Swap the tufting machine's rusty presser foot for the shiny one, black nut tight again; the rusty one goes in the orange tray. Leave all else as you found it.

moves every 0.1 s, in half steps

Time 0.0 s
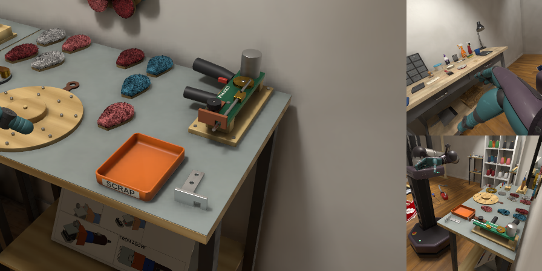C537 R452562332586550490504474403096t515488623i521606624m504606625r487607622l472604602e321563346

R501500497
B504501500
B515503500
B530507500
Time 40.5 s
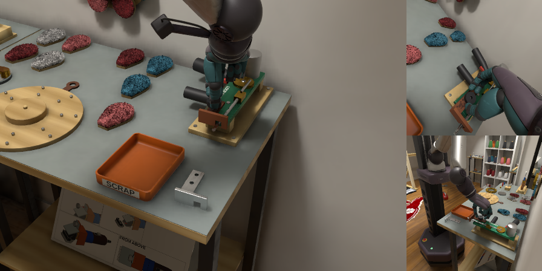C537 R506605426499600500513500599028t515524624i524567625m506568625r490542558l478541552e446493387

R498500497499636498500i500501500
R498500497499630498500r500500502l501498503
R498498497499604498500i500501500r500500503
R499498498499572498500r500498505l500501504
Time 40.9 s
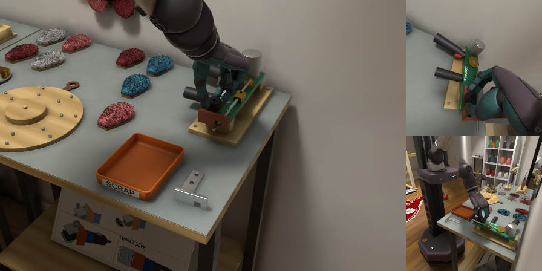C537 R506605425500600501575500567029t515525624i524568625m506569625r490542561l478538556e433487388

R499498498499548498500
R500500500499538498500r500498503l500501503e525482465
R500498500500538500500r500500502l501500502e556474436
R502496499500538500500
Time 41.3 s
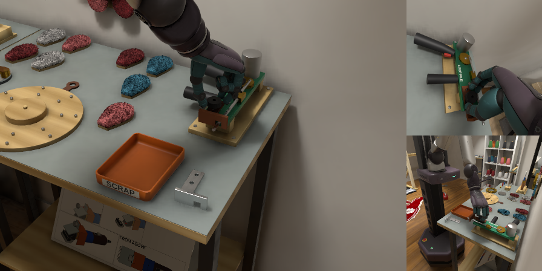C537 R506605425500600500589500546029t515525624i524568625m506569625r490540565l479539559e435484384

R502494499500538500500
R500498500500562500500
R500500500500594500500
R499500498500620500500
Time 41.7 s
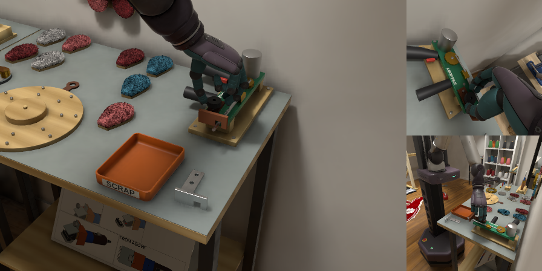C537 R507605426500600501600500508029t515525624i524568625m506569625r490540566l479539560e439484381

R496500498498632501500e509544548
R496500498498634501500
R496500498499636503500
R499500498498636501500
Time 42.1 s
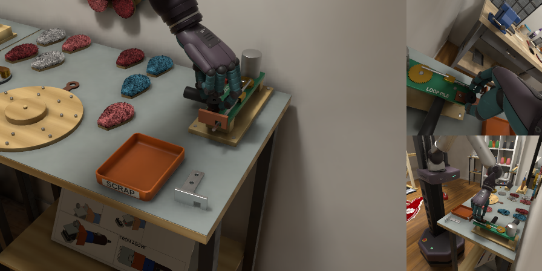C537 R506605425500600501576500435029t515524624i524568625m506569625r490540566l479539560e440492389

R499500498498636501500e547588544
R499502498498636501500
R501502497500636500500
R502500496500636500500
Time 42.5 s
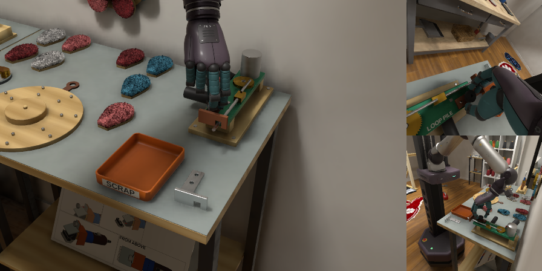C537 R506605426500600500506500400029t515524624i524568625m506569625r490540566l479539560e449506396

R502500496500632500500
R504500495501600502500
R502500496501558502500
hold
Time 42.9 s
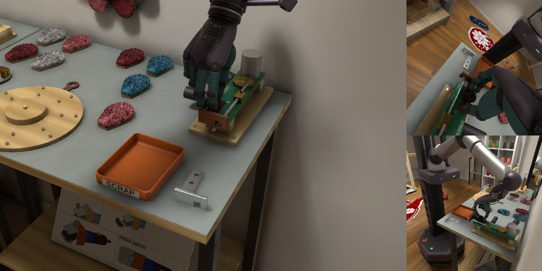C537 R506605425500600500454500411029t515524624i524568625m506569625r490540566l479539560e458517396

hold
hold
hold
R501500497500496500500t500505500i500496501m500495500
R501500497500490500500
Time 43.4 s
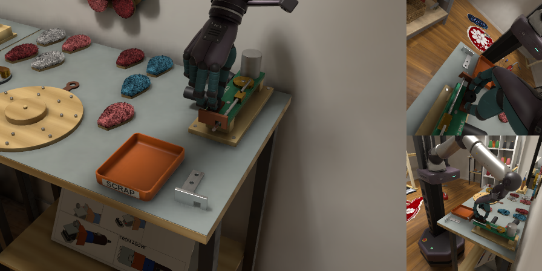C537 R506605425500600500454500411025t515527624i524567626m506567626r490540566l479539560e458518396

R501500497500484500500t500505500i500495500m500495500
R501500497500474500500t500505500i500493500m500494500
R499500498499442498500t500502499i499497499m500498499e473470505
R499500498501406497500t501509497i499495498m500496497r500500499l500500498
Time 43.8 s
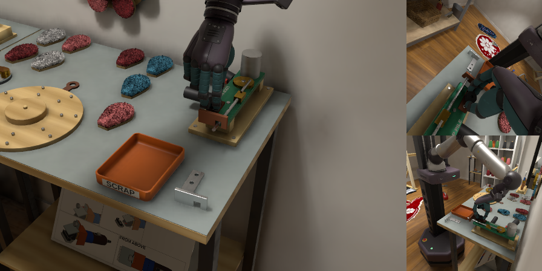C537 R506605425500600500474500403020t515528625i524563626m506564626r490540566l479539560e456516396

R500498500502378499500t501515495i499493497m500493496r500500497l500500497
R499498498500366500500t501517495i499492498m500492497l501500497
R501496497499364498500r500500497l501501497
R501496497499364498500r500500497e448414467
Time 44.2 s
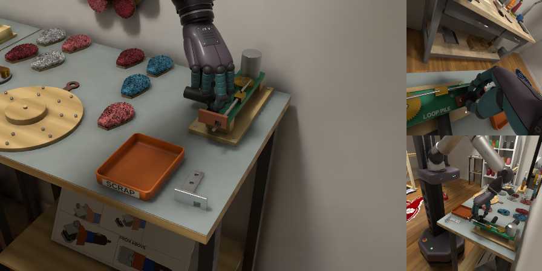C537 R506605425500600500549500413018t516530624i524562626m506564625r490540562l479540556e445502395

R501496497499364498500l500500498
R501498497500366500500r500500497l500500498
R500498500502366499500
R502496499502366499500r500501497l500501498e487446446
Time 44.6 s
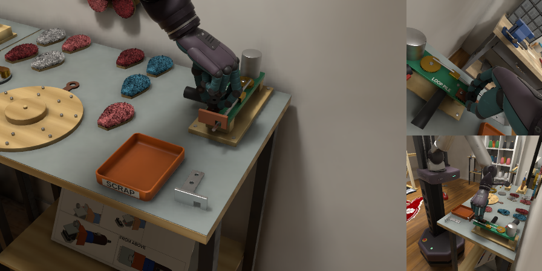C537 R506605425500600500596500473018t516530624i524562626m506563625r490540559l479540553e439489388

R502496499502364499500
R502496499502366499500
R499498498501376502500t500517495r499501499l500501499
R499498498501388502500e478512528
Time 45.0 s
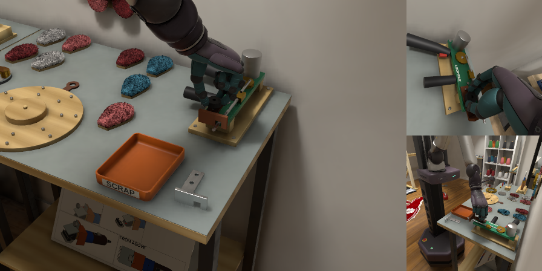C537 R506605425500600499588500548018t516530624i524562626m506563625r490542557l478541552e438483381

R499498498501392502500
R500496500502384499500t500515496i499494498m500494498r500501499l500501499
R502496499503376498500t500516495i499493497m500492497
R502496499503368501500t500515496i499494498m500493498r500501499
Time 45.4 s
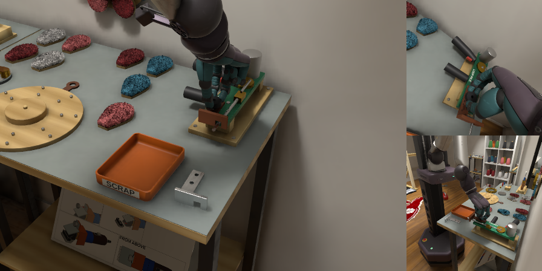C537 R506605425501600499538500593018t515530624i524562625m506564625r490542556l478542551e441487384

R502496499503366501500t501517495m500493497
R500498500501364502500
R500498500501366502500
R500498500501366502500t500517495i499493498
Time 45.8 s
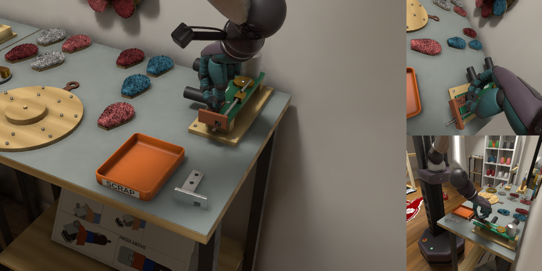C537 R506605425501600499461501592018t516530624i524562625m506564625r490543556l478542551e454495383

R500496500501366502500
R500498500501364502500
R500498500501364502500
R500498500500364500500
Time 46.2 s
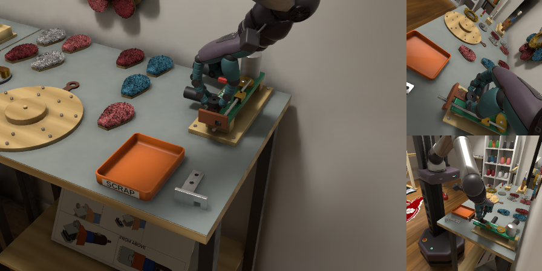C537 R506605425500600500407500536018t516530624i525562625m506564625r490543556l478542551e462509387

R500498500500366500500
R497498499500366500500
R497498499498382501500t499514496i498493498
R497496499498422501500t500516495
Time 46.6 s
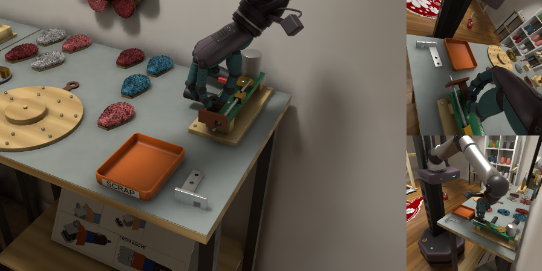C537 R506605425500600500407500463018t515530624i524562625m506564625r490543556l478542551e462521394

hold
hold
hold
hold
R499498498500510500500t500510497i499495498m500495498
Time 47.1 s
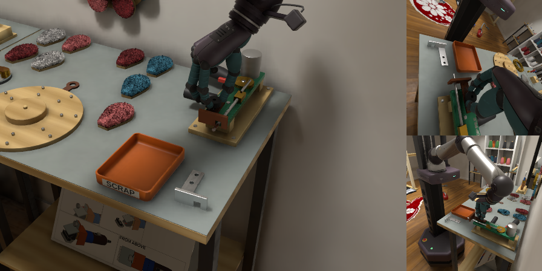C537 R506605425500600500411500455018t515530624i524563626m506564625r490543556l478542551e461523396

R499498498502524499500t500502500i500499500m500499500
R499498498502562499500t500498500i500502500m500502500
R499496498502596499500t500496500i500504500m500504500
R499496498501624502500t500495500i500505500m500505500
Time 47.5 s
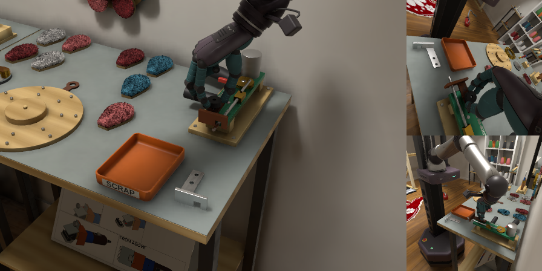C537 R506605425501600500402501482023t515527625i524565626m506566625r490543556l478542551e462520393

R499496498501634502500m500503500
R499496498501636502500t500498500i500503500r500499502l500499502
R499496498500636500500r500499504
R499496498500636500500r500497505l501498505e461414472
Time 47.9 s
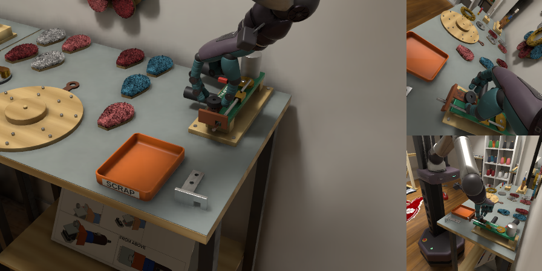C537 R506605426500600500418500557030t515524625i524569626m506569625r490542558l478542552e460508388

R499498498500636500500r500499506l501497504
R498498497502636499500r500500504l501498505
R498498497500634500500r500500504l500499504
R498498497500634500500r500500502l500500502
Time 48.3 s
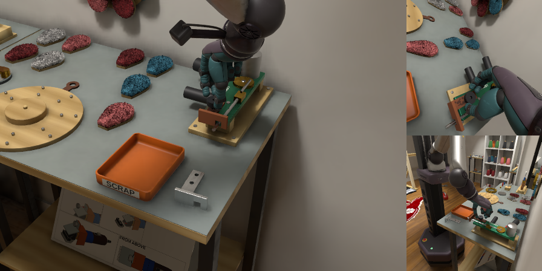C537 R506605426500600500484500599030t515524624i524570626m506569625r490541564l478539558e451494385

R501498497500634500500r500500502l500500501
R499500498499634498500r500500501
R498500497499630498500
R496498498499606498500
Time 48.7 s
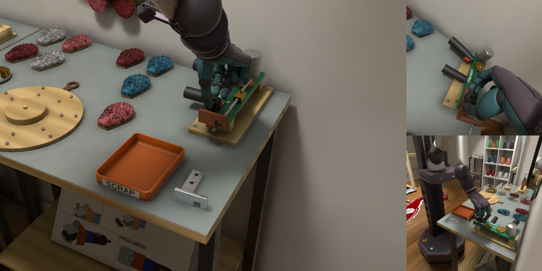C537 R506605425499600500559500581030t515524624i524570626m506569625r490540566l478539559e438486385

R498498497499578498500
R500498500499556498500
R503500501499546498500e534484457
R501498502499544498500
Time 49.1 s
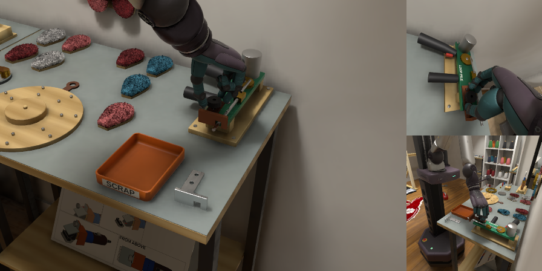C537 R506605425500600500586500551030t515524624i524570626m506569625r490540566l478539559e435484384

R502496499500552500500
R499496498500578500500
R500498500500606500500
R497500499498626501500
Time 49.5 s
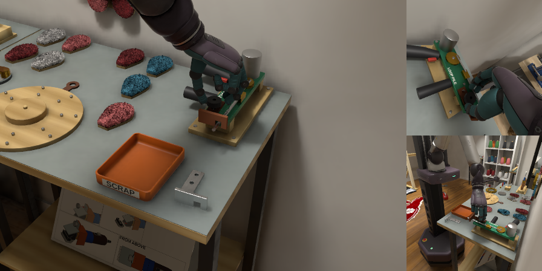C537 R507604425500600501599500511031t515524624i524570626m506569625r490540566l478539559e439484381

R496502498498632501500e512550552
R496500498498634501500
R498500497498636501500
R499500498500636500500
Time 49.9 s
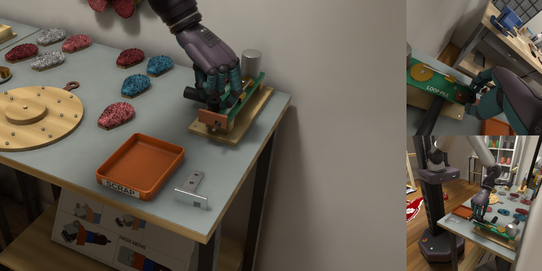C537 R506604425500600500578500438031t515524625i524570626m506569625r490540566l478539559e441492390

R499502498500636500500e551590543
R499502498500636500500
R501500497499636503500
R503500498501636502500
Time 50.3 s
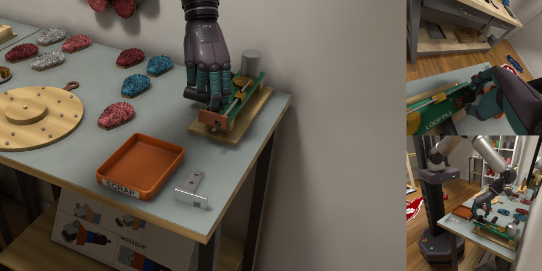C537 R506605425501600500510500401031t515524624i524570626m506569625r490540566l478539559e450507396

R503500498501624502500
R503500498500586500500
R502500496500544500500
R502500496500514500500
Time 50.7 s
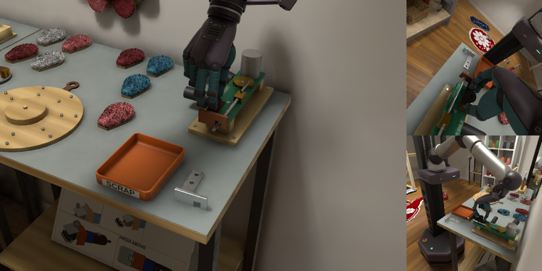C537 R506605426500600500455500411031t515524625i524570626m506569625r490540566l478539559e458517395

hold
hold
hold
hold
R499498498500496500500t500506500i500494500m500495500
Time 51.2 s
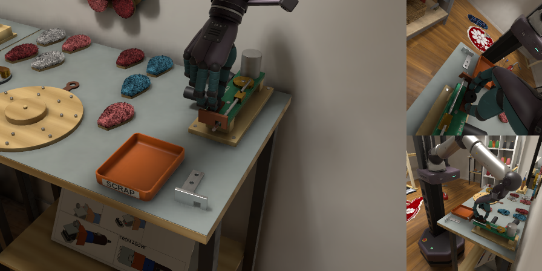C537 R506605425500600500454500411031t515524625i524570626m506569625r490540566l478539559e459518395

R499500498500492500500
R499500498500486500500i500494500m500495500
R499500498500474500500t500505500i500494500m500499500
R499500498500442500500t500503499i499497499m500498499e473470505
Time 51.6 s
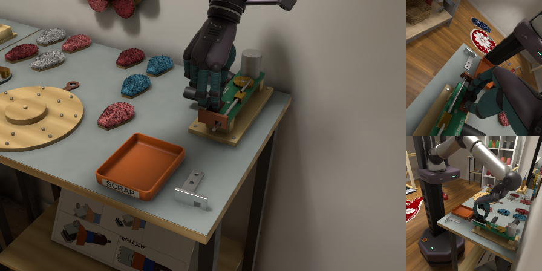C537 R506605425500600500460500408021t515529625i524564626m506565626r490540566l478539559e457517396

R499500498500404500500t501510497i499495498m500495498r500500498l501501499
R499498498500378500500t501515495i498493497m500492497r500500497l501501497
R499498498500366500500t501517495i499492497m500492497
R499496498499364498500t500516495r500500497l501500498e440410476
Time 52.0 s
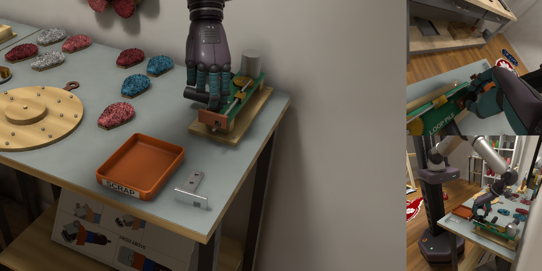C537 R506605426500600500520500402018t516531624i524563625m507564625r490540563l479540557e449506396

R499496498501364497500r500500497l500500498
R499496498501364497500l500500498
R501496497500364500500r500500497l500500498
R501496497500364500500l500501498
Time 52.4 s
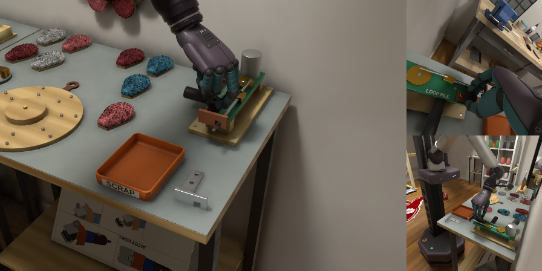C537 R506605426500600500585500447018t516530624i524562625m507564625r490540560l479540554e440491389

R501496497500366500500e489446445
R501496497502366499500r500501498l500501498
R502496499502368499500
R501498497503380501500
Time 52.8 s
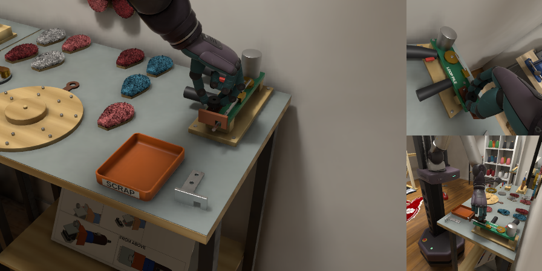C537 R506605426500600499597500523018t516530624i524562625m507564625r490541558l478541552e439483381

R501498497503394501500i499494499r500501499l500501499e473512529
R501496497503404501500
R502496499502396499500
R503496501502382499500t500515495i498493498r499501499
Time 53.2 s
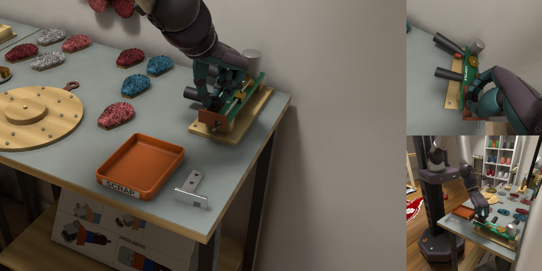C537 R506605425500600499566501575018t516530624i524562625m507564625r490542557l478542551e437485384

R502496499502370499500t499511497i499496498m499495498
R502496499503366501500t499513496i499496498m499495498
R502496499501364502500t500515496i499495499m500494498
R502496499501364502500t500517495i499494499
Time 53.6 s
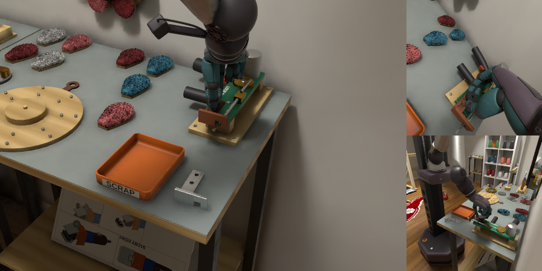C537 R506605425501600499495501600018t516530624i524562625m506564625r490542556l478542551e450491382

R503496501501364502500i499494498m500493497
R503498501501366502500
R501498502501366502500t499516495
R501496502501366502500
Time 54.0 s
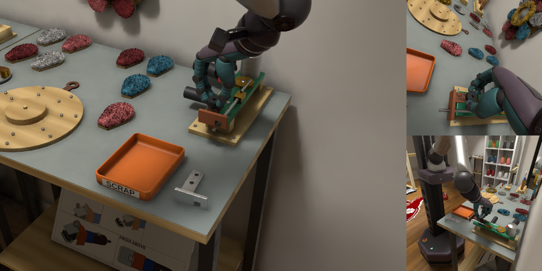C537 R506605425500600500426501567018t516530624i524562625m506564625r490542556l478542551e460504385

R501496502501364502500
R501496502500364500500
R499498503500364500500
R499496503500372500500
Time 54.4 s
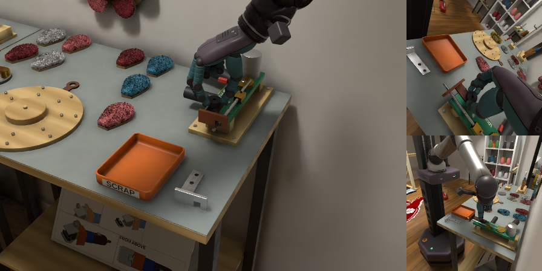C537 R506605425500600500400500494018t515530624i524562625m506564625r490542556l478542551e463518391

R497492502500410500500
R498488501500452500500
hold
hold
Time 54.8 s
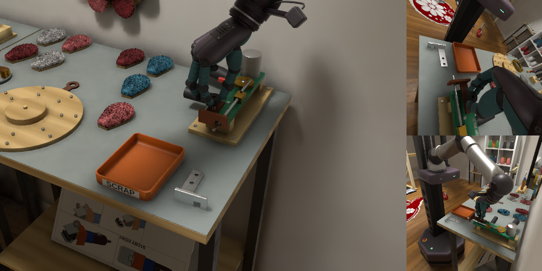C537 R506604425500600500411500455018t514530624i524562625m506564625r490542556l478542551e461522395

R498498501t501513496i499495499m500493498
Rt500511497i500497499m500495498
hold
Rm500494498
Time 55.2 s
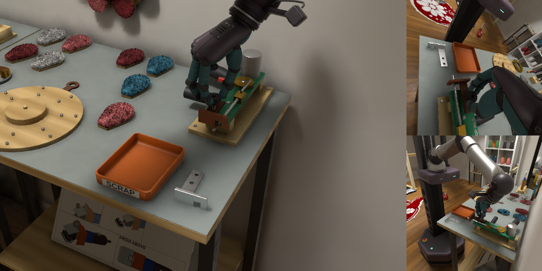C537 R506604425500600500411500455018t514530624i524562625m506565625r490542556l478542551e461522396

Rt501510497i499496499
hold
R497498499
hold
